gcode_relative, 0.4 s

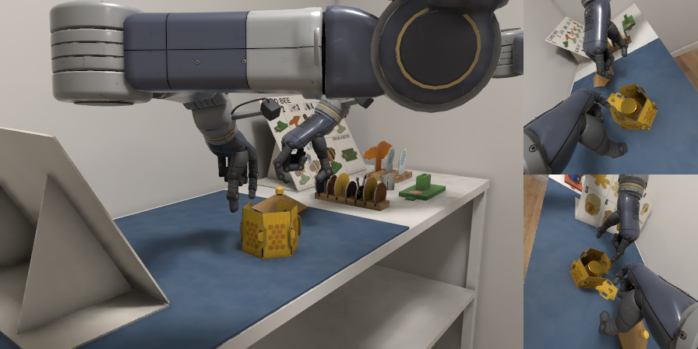R 535 -38 123, 0 0 -100, 35 93 1, 36, tips 15 11 113, 15 81 113, 6 44 74, -10 40 66, -21 39 59. L 530 111 113, -2 -1 -100, -57 82 0, 53, tips 17 -1 124, 15 -93 126, 7 -44 74, -10 -41 66, -21 -39 59. Base. Camera -196 596 340, 79 -58 -21, -59 -81 0

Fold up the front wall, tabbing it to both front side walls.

T1 G91 G1 X72.0 Y29.7 Z-60.2 A0.1 B0.1 C-1.2 S35.0
T1 M100 (thumb) 0.2 -1.7 -1.6
T1 M100 (index) 0.1 1.1 -2.1
T1 M100 (middle) 0.0 0.0 0.9
T1 M100 (ring) -1.0 0.5 0.6
T2 G91 G1 X-27.3 Y-14.4 Z-14.0 A0.4 B-1.1 C-4.8 S53.4
T2 M100 (thumb) -2.4 -0.2 0.0
